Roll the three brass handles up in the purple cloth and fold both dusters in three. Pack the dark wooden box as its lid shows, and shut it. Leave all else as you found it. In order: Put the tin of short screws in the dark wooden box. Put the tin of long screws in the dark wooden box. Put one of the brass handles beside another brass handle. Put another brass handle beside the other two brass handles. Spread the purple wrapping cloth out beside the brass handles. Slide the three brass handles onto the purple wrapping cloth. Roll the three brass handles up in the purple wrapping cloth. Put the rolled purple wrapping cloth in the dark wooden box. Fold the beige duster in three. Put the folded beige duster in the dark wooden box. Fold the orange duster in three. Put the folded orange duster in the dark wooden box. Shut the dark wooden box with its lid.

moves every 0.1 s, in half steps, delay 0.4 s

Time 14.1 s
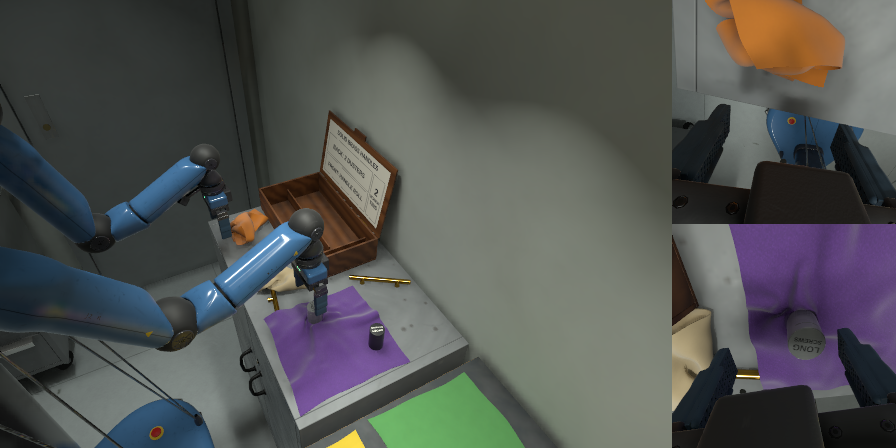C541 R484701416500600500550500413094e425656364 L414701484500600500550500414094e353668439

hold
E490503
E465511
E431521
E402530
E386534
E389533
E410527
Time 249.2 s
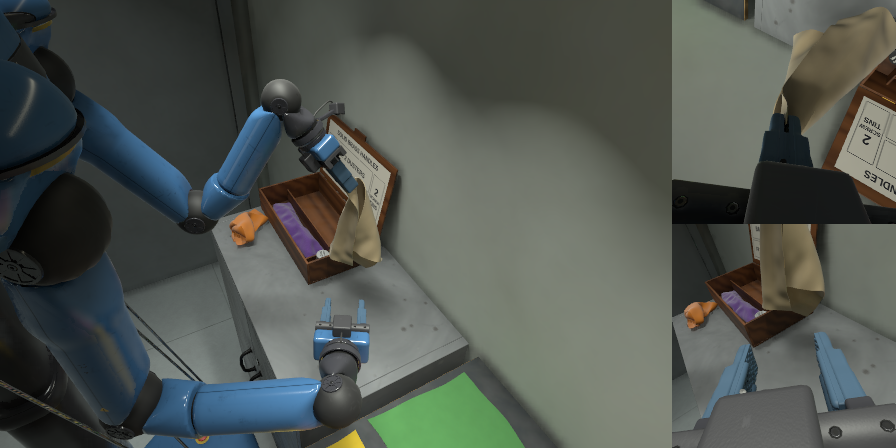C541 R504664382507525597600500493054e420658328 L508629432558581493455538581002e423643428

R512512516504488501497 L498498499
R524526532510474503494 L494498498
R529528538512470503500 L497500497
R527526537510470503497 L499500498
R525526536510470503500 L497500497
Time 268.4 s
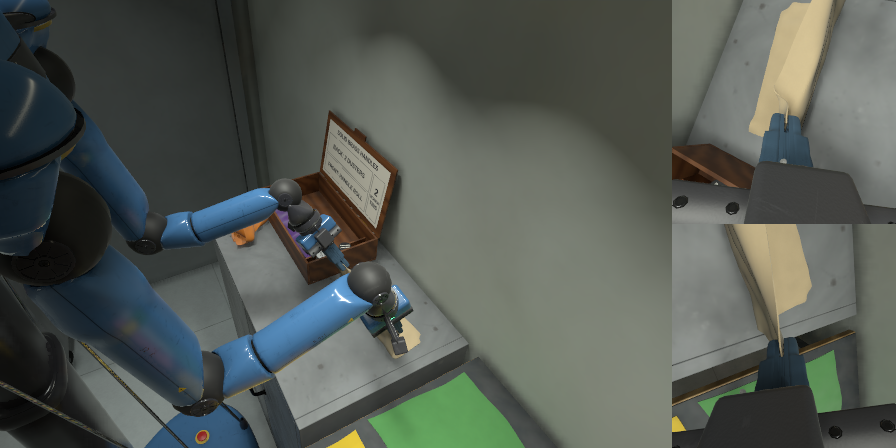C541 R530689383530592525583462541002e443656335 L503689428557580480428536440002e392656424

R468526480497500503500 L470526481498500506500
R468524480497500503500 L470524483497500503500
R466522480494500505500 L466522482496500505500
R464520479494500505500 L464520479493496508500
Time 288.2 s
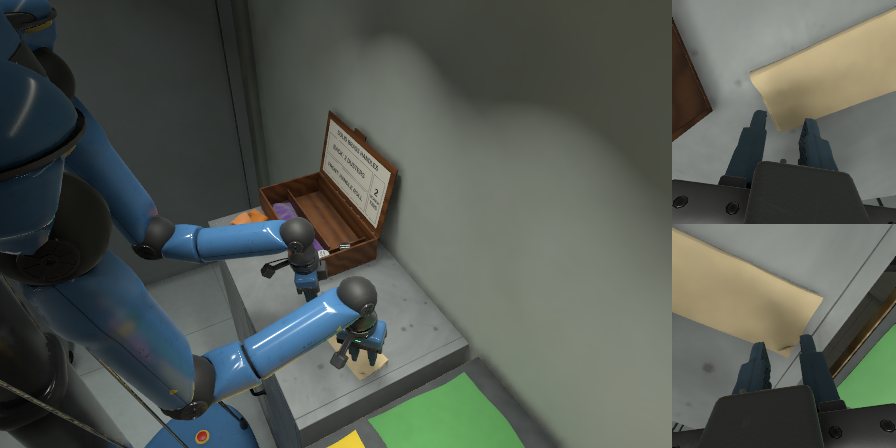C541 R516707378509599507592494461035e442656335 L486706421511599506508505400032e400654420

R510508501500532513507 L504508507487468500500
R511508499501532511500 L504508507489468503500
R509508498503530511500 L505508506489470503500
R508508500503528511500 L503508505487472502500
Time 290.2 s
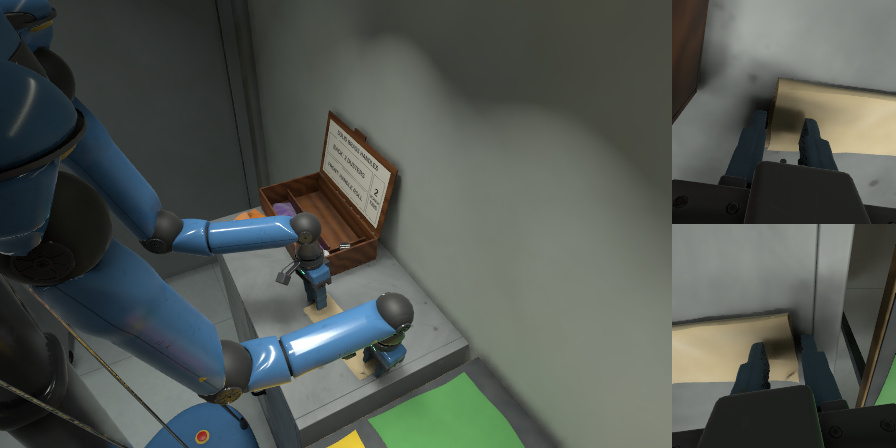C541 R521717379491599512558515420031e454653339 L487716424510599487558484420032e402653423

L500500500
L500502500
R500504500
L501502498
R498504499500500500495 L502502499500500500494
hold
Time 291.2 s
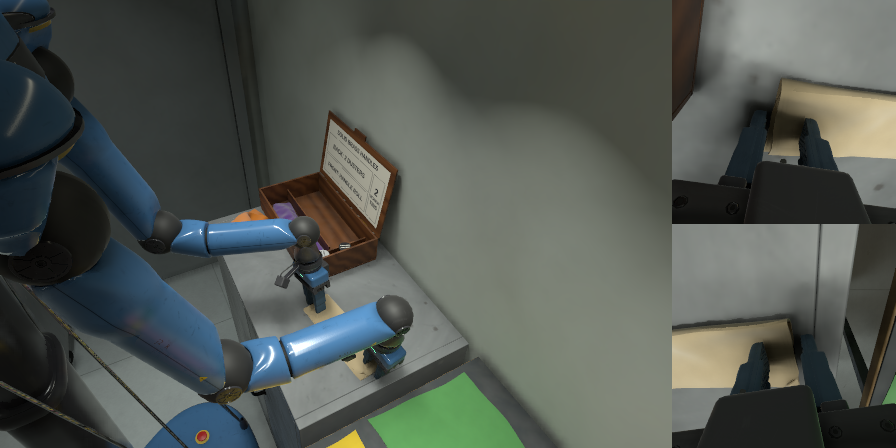C541 R521718379491599512558515420032e454653339 L486718423510599487558484420031e402653423

R493500508502500501494 L506502495498500499495
R493502508 L506502495
R496502507500500500496 L504502495500500500496
R496502505 L504504495
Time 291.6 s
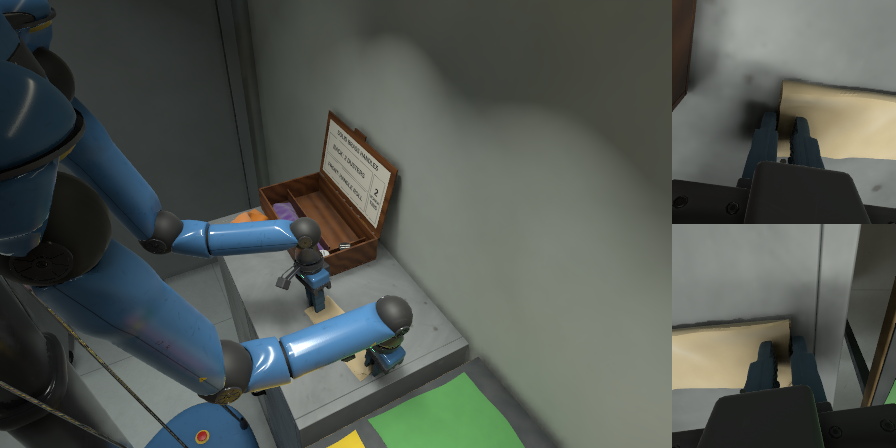C541 R521718379491599512558515420016e454653340 L487718422510599488558484420015e402653423

R497506503 L501506496
L501506496
R499504502
L500504500
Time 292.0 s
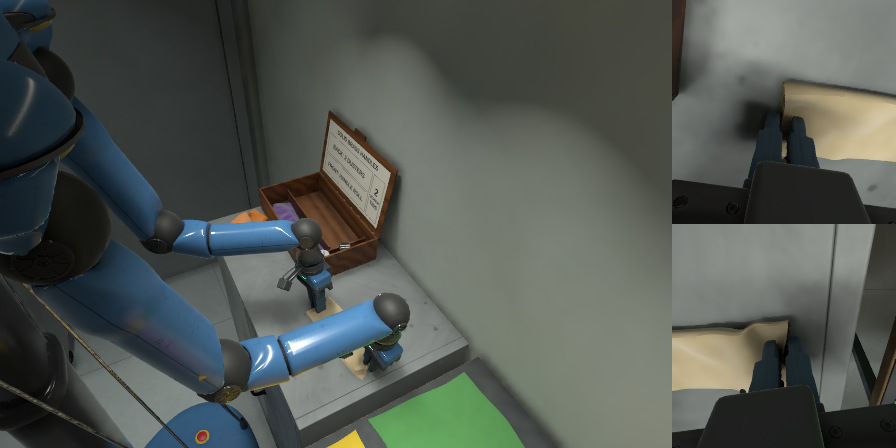C541 R520718381491599513558516420008e453653340 L488718421511599487558483420009e403653423

R500504500
L500506500
hold
hold
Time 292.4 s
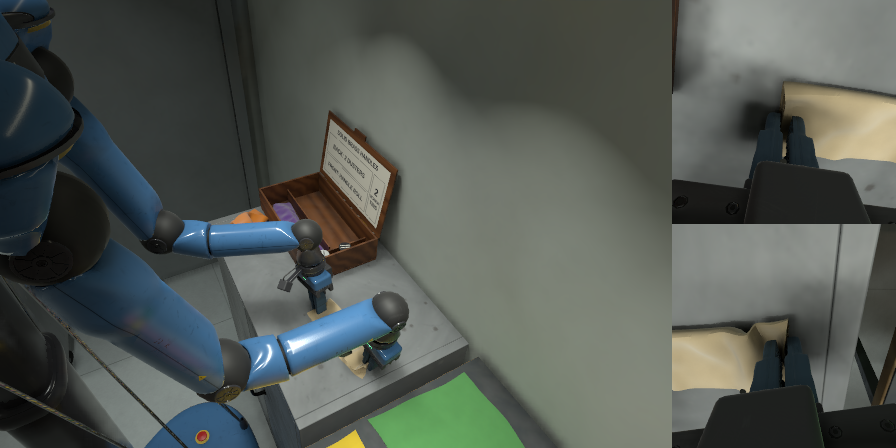C541 R519718382491599513558516420008e453653340 L489718421511599487558483420009e403653423

hold
L500504500
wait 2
R500502500
L500506500
R500504500
hold
L500504500
hold
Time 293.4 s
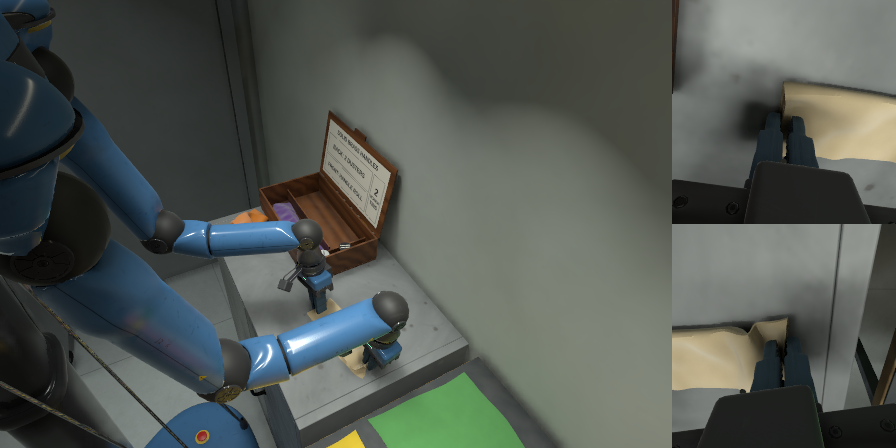C541 R519718382491599513558516420007e453653340 L489718421511599487558483420009e403653423

hold
hold
hold
hold
L500506500
hold
hold
L500504500
hold
R501506498
hold
R500504500
L500506500
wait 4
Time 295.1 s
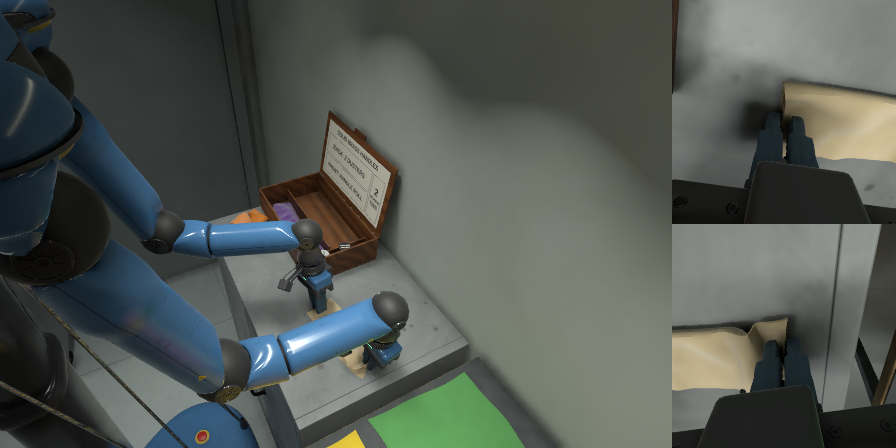C541 R519718382491599513558516420007e453653340 L489718421511599487558483420009e403653423

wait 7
R501502498
R501504498
hold
R500504500
hold
hold
hold
hold
hold
R501502498
hold
R500504500
hold
hold
R501496498 L498498499
R500490500 L498490499
R500486500 L500486500
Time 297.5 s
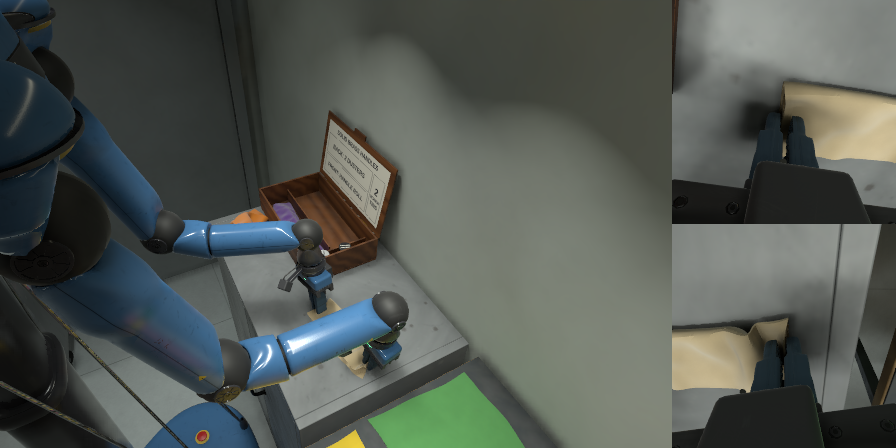C541 R519718382491599513558516420007e453653340 L489718421511599487558483420009e403653423

R500482500500500500495 L500484500
R501480498 L498482499500500500495
R501478498 L498480501
R502478499 L498478501
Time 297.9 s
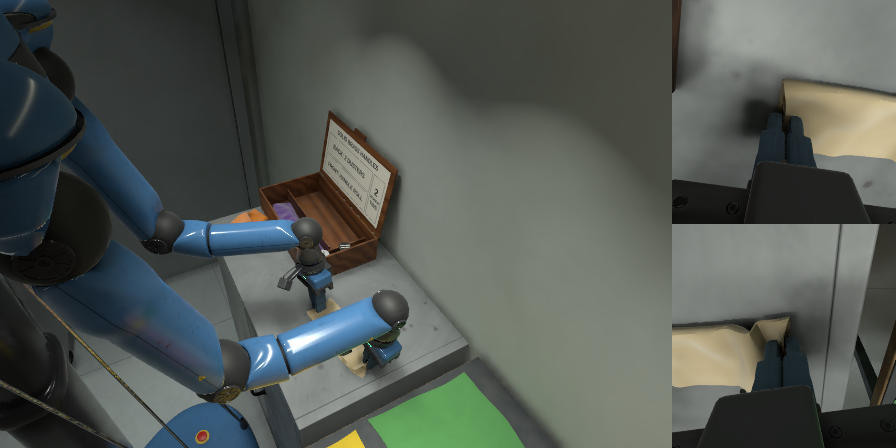C541 R519716382491599513558516420005e453654340 L489716421510599487558483420005e403653423

R502478499 L498478501
R503476497 L497476503
R501478496 L497478503
R501486498 L499486502
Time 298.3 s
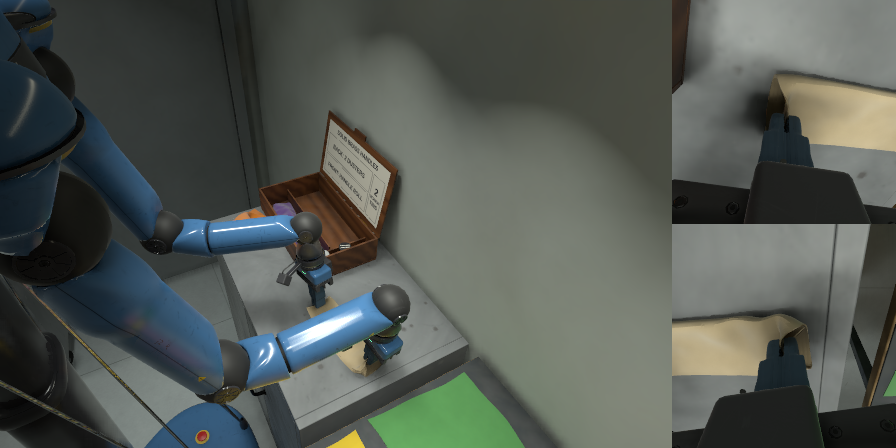C541 R520711381491599513558516420002e453654339 L488711421510599487558483420003e403653423

hold
hold
hold
hold
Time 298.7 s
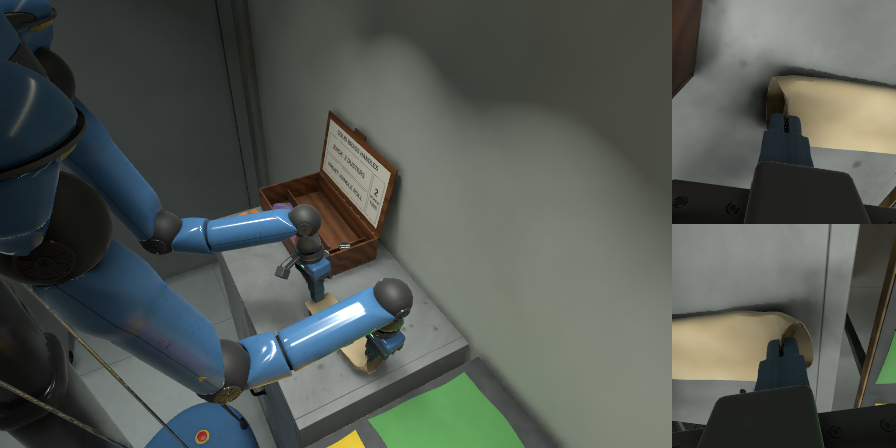C541 R520707381491599513558516420002e453653339 L488707421510599487558483420003e402653423

R502480501501502496500 L501480504502502499500
R502460501504504495500 L504460507504504495500
R502454501504504495500 L507456510504506495500
R504458501504506495500 L509458513504506495500
R505462504504506495500 L513460514504504495500
R507466504504504495500 L514464517504504495500
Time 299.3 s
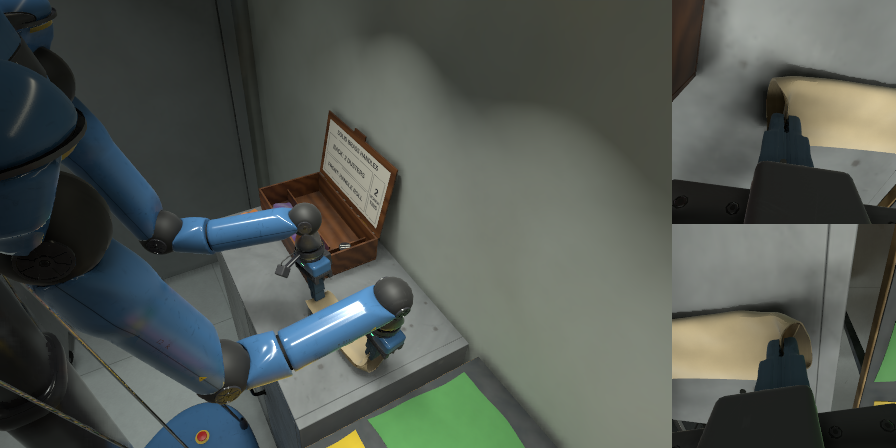C541 R521704381493599514558515420002e452654339 L488704422511599488557484419003e402653423

R509468505504506495500 L518466518504506493500
R510468507504508493500 L519466520506508493500
R513468512504508493500 L520468523506508495500
R516470517502506492500 L526470526504508493500
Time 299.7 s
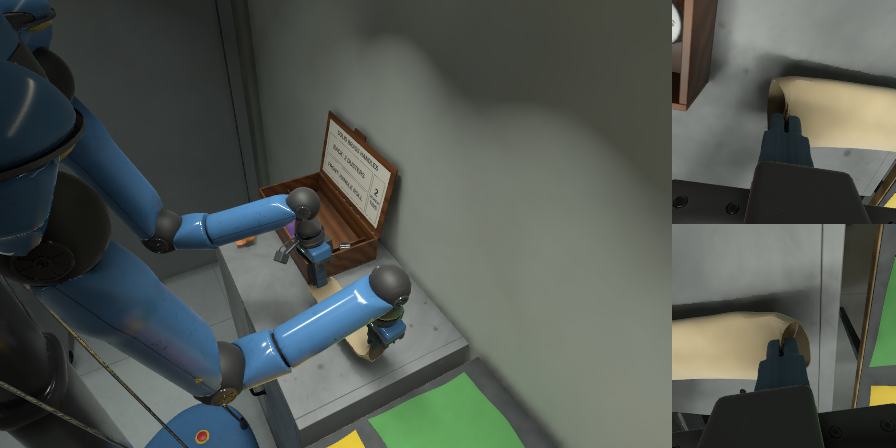C541 R521695382497598517555516418002e452654339 L491695425515598490553483417003e404653424

R521472521502506492500 L531472530504508493500
R522474523504508493500 L532474532504506493500
R524476526504508493500 L536476533504506493500
R524480526504506495500 L534480533504508495500
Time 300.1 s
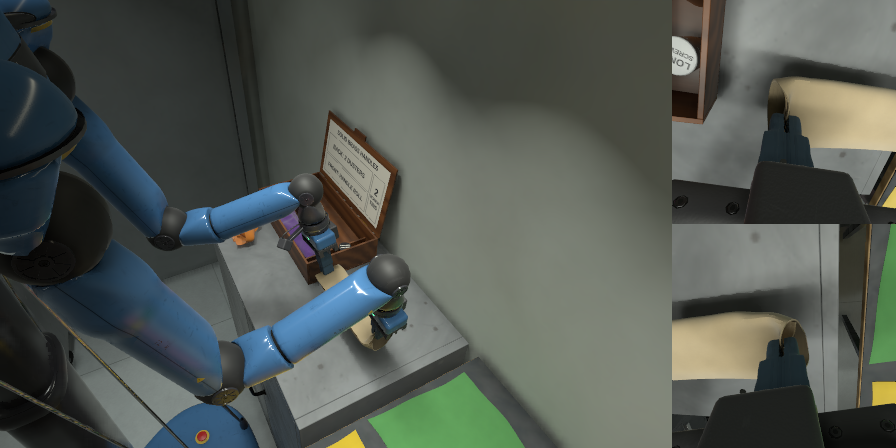C541 R524688384503598520551516415002e453653340 L495688429519598492547484413003e408651425

R514488517501504496500 L521486521503504497500
hold
hold
L498500499
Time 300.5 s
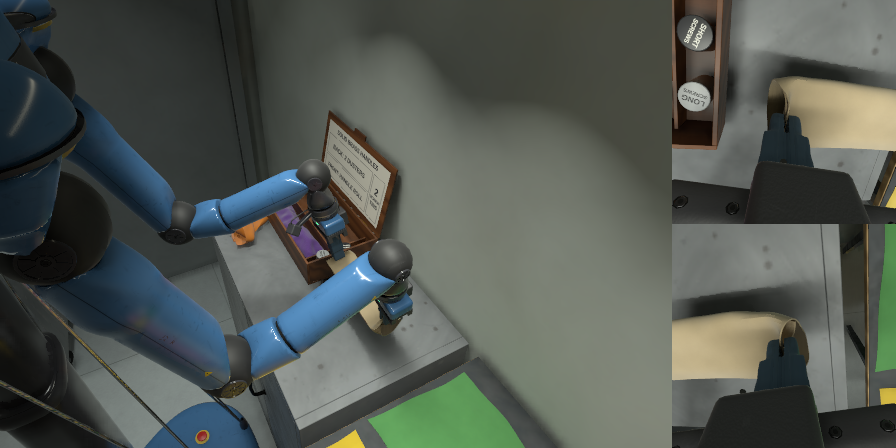C541 R529682389509597523547516413002e457652342 L503682436524597493541483410003e414648428

hold
hold
B500502500
B500508500
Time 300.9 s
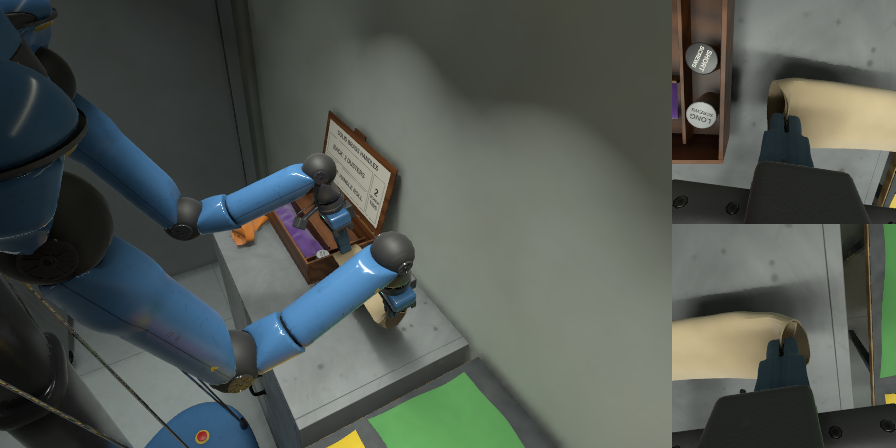C541 R530681391511597523546516413002e457652343 L505681438525597494540484410003e415648428

B500518500
B499529500
L493498508 B499538500
B499545500
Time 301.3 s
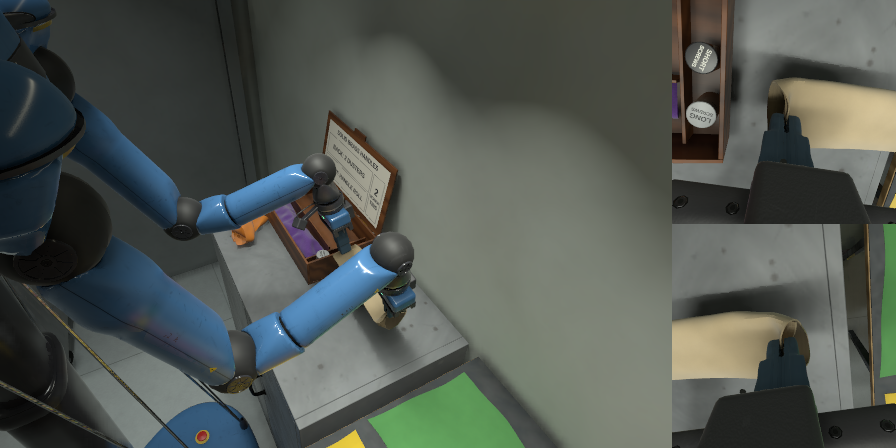C541 R530681391511597523546516413002e456652344 L505681439525597494540484410003e414648429

B499551501
B499555501
B499557500
B499556500
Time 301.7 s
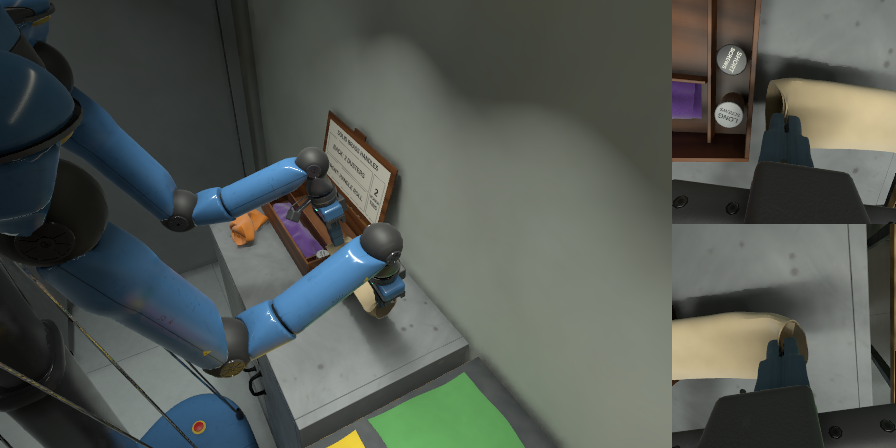C541 R523681403511597523546516413002e448652357 L498681450525597494540484410003e406648443

B499555500
B499552500
B499548500
B499541500
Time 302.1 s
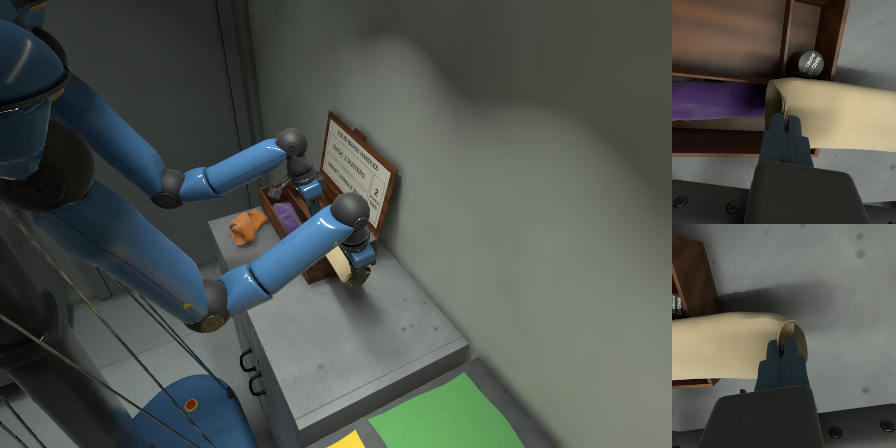C541 R510681425511597523546516413002e435652379 L485681472525597494540484410003e393648464

B499533500
B499524500
B500513500
hold
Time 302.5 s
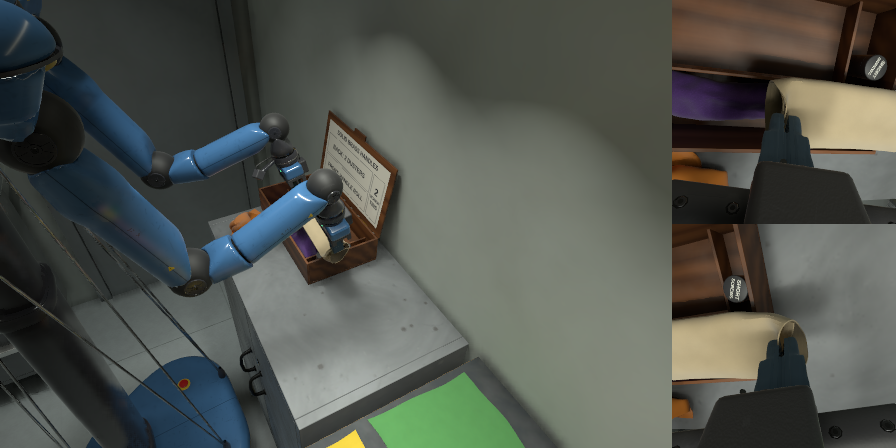C541 R496681446511597523546515413002e424652397 L471681493525596493540483410003e382648483

hold
hold
hold
hold
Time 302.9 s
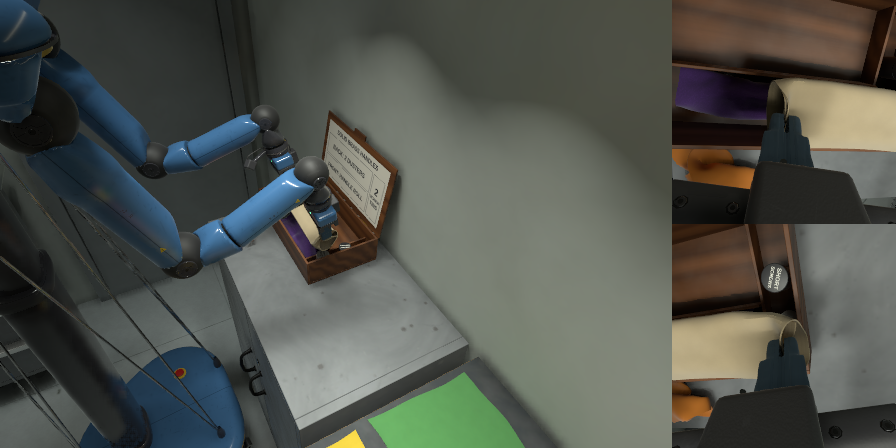C541 R493681452511597523546515413002e420652403 L468681499526596493540483410003e378648488

hold
hold
hold
hold
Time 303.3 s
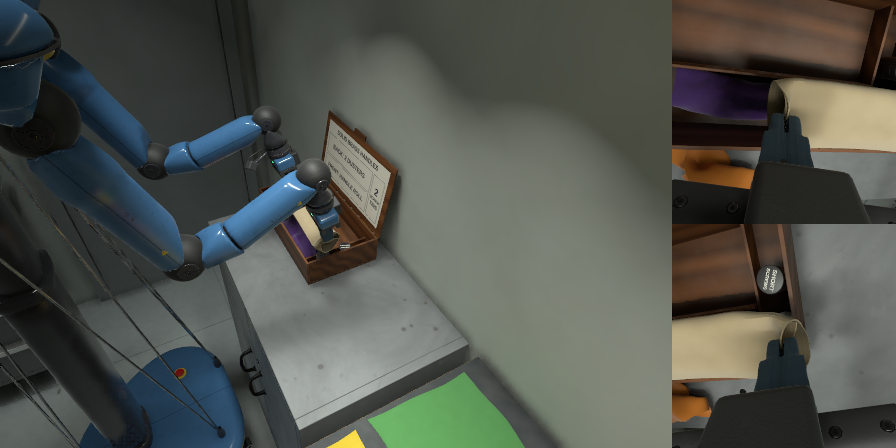C541 R494681450511597523546516413002e420652403 L469681498525597494541484410003e378648488

R506500521 L506500521
R509500547 L511500547
R508500557 L512500558
R509502555 L511502555
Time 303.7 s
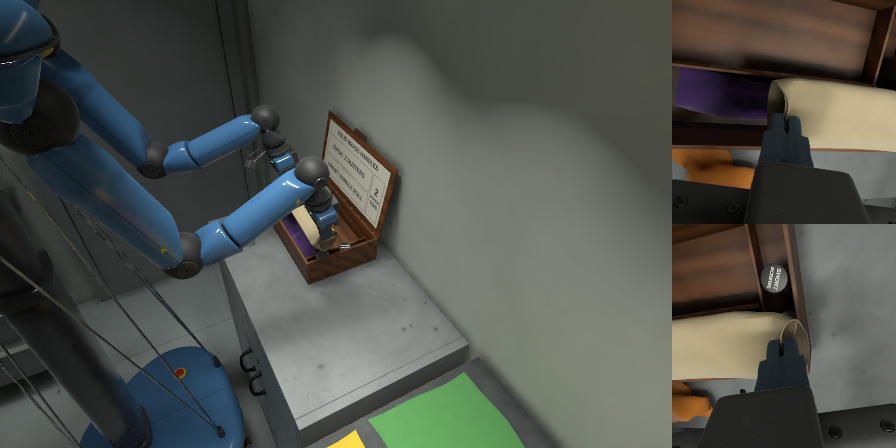C541 R493681451511597523546516413002e420652403 L468681498525597494541484410003e378648488

R510502551 L510502551
R510500545 L510500545
R510502538 L509500540
R508504536 L510502538
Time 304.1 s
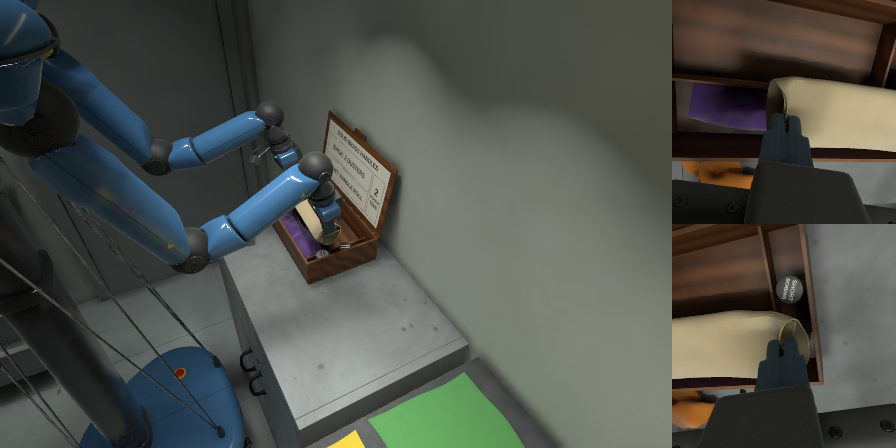C541 R495681460511597523546516413002e424649408 L471681508525597494541484410003e382645493

R508504536 L510502536
R508504536 L508504536
R509508534 L508510536
R509516532 L509516532
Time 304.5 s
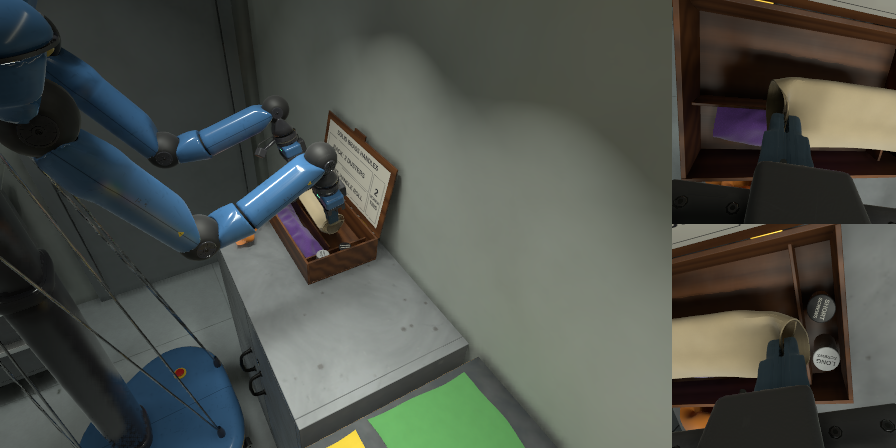C541 R498682470511597523546515413002e428646414 L473682518525597494540484410003e385643497

R510524528 L510522530
R509530526 L509530528
R507532519 L508534521
R505536512 L506534514
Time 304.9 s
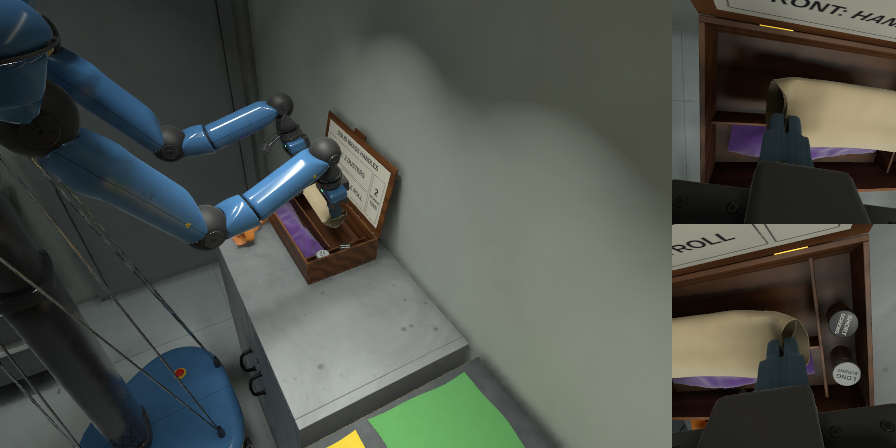C541 R500684478511597523546515413002e431643418 L475684525525597494540484410003e387640501

R503536505 L500534506
R500536500 L499534502500500500500
R499536498 L498538499
R501538498499500502500 L500538500
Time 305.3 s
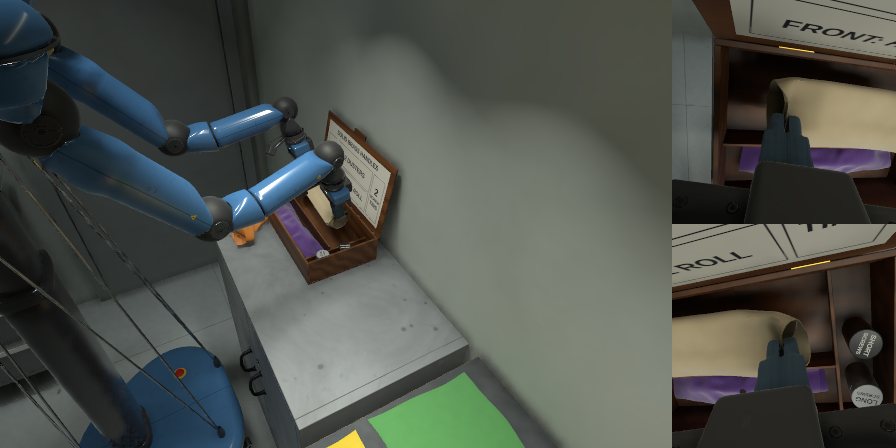C541 R502691483511597523546516413002e433641421 L477691531525597494540484410003e389638503

R501536498 L500536500
R501534498 L500532500
R501532498 L499530502499500502500
R501528498 L499528502
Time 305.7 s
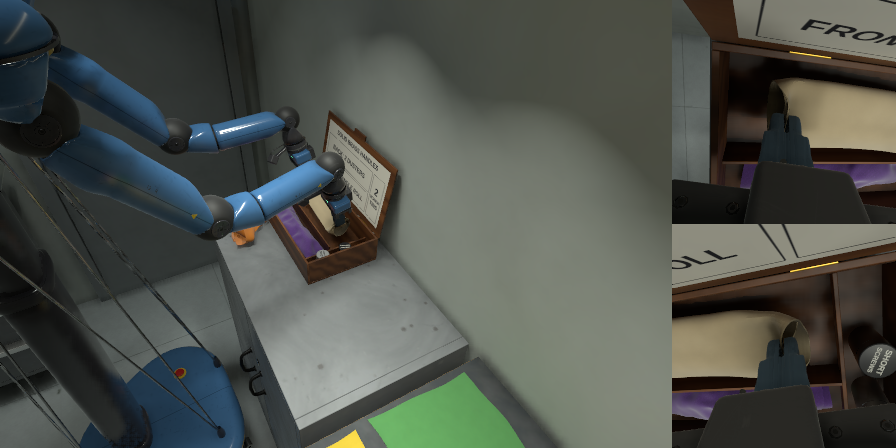C541 R502699484510597523546516413002e433640421 L477700531525597493540483410003e390637504

R501524498 L498526499
R499524498 L498524499
R499522498498500501500 L499520502
R501518498 L499518502
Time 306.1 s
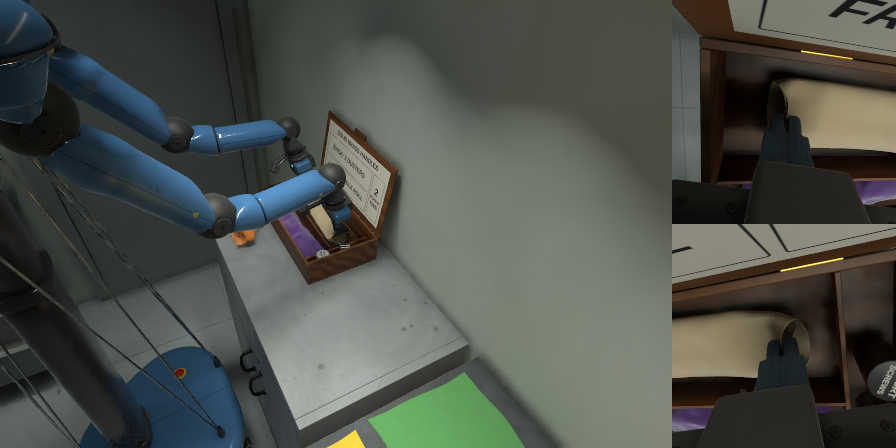C541 R502707484510597523546516413002e434640421 L478707531524597493541483410003e391636504

R501510498 L498510501
hold
R499502498500500500500
hold
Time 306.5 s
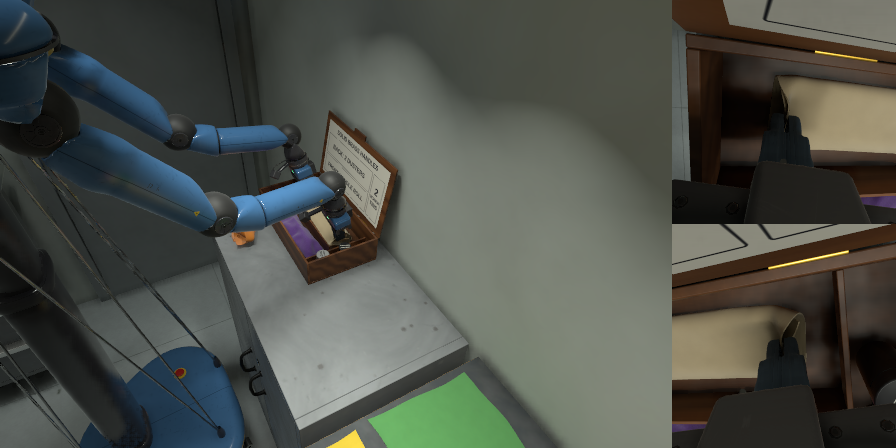C541 R502712484509597522546516413002e436638422 L478712531524597493541483410003e393634505

R499502498500500500514 L500500500499500502514
R501502498498500499506 L499500502499500502506
R501502498498500499500
hold
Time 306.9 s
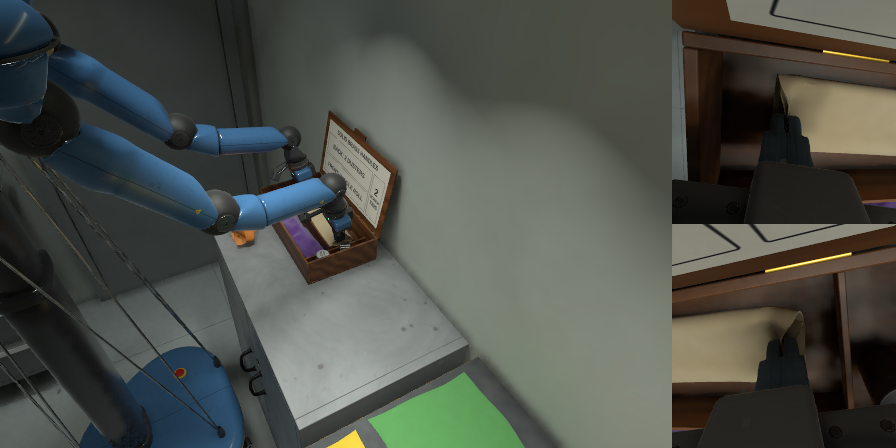C541 R502713484509597523546516413003e435638422 L477713531524597493541483410003e393635505

hold
R498500499500500500497 L501500498
hold
R500500500500500500505
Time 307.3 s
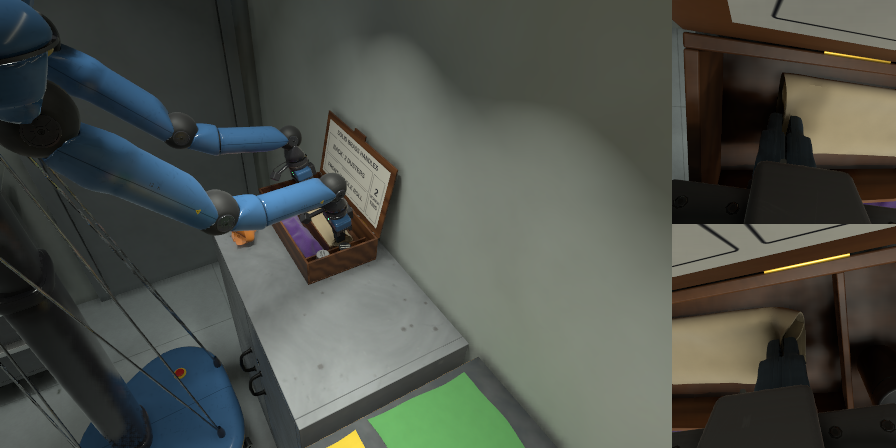C541 R502713484509597522546516412005e435638422 L477713532523597493541483410007e393634505

R500500500500500500511 L500498500500500500507
R501500498 L499498502
R501500496500500500510 L499500504500500500508
R505498491 L495500509
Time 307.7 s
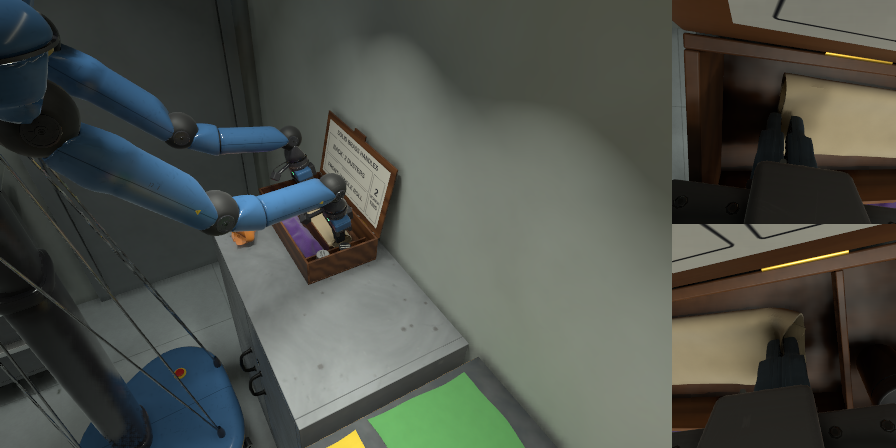C541 R502713483509597522546516412003e435638422 L477713532523597493541483410007e393634505

R508498488 L492498512
R508498486 L492498514
R506494485500500500505 L492496514501500498505
R503478490501500498500 L493478508
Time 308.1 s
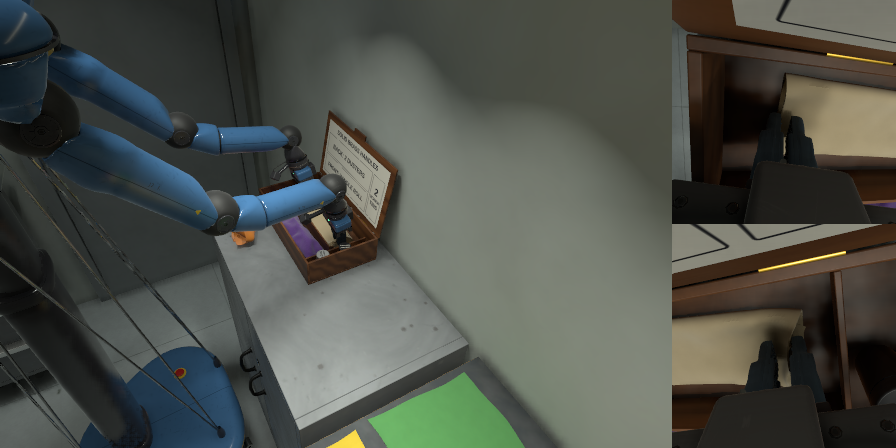C541 R503713482509597522546516412015e435639422 L477713533523597493541483410015e393634506

R499458496501500498504 L493460502502500499504
R495442494501500498500 L492442498
R492436493501500498500 L491436495501500498500
R488440492501500496500 L489438495501500496500
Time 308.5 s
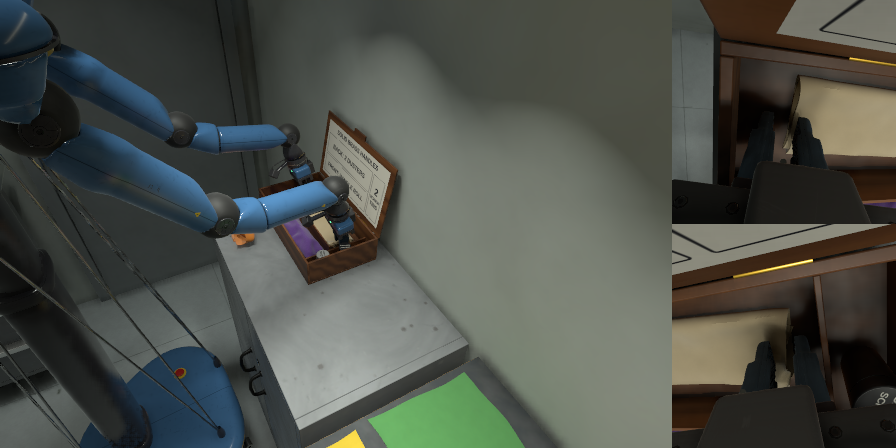C541 R504712480509597522546516412020e435640420 L475712535524597493541483410020e391636506

R484448491501500496500 L483448493501500496500
R478452489503500497500 L478452491501500496500
R473456486503500497505 L472454490501500496505
R467458484501500496500 L464458487
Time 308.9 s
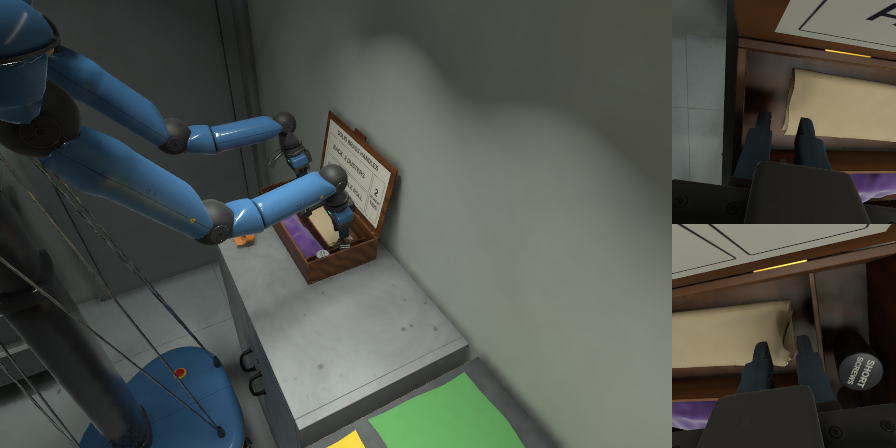C541 R503700479511597523546515413024e431643417 L474700535526596494540484410024e386640504

R467462484 L462464487501500498500
R478478489 L476478491
R493494496500500500496 L492494498500500500497
hold
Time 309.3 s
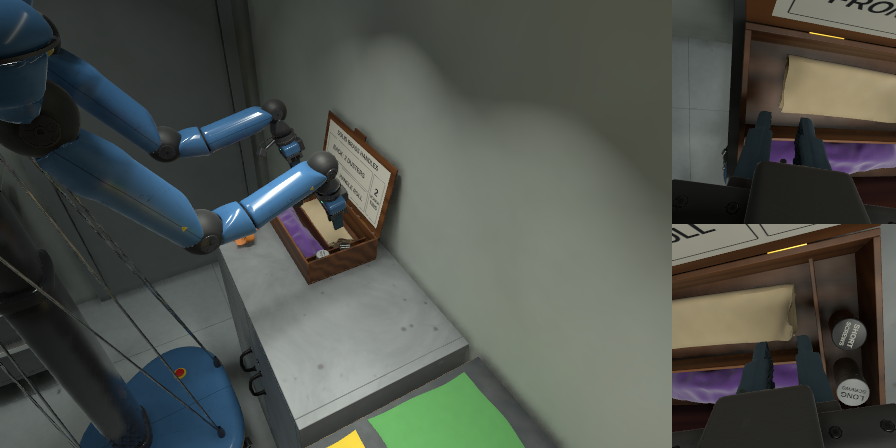C541 R498689476514596525546516413024e425647413 L468689533529596495540484410024e379645501

hold
hold
hold
hold
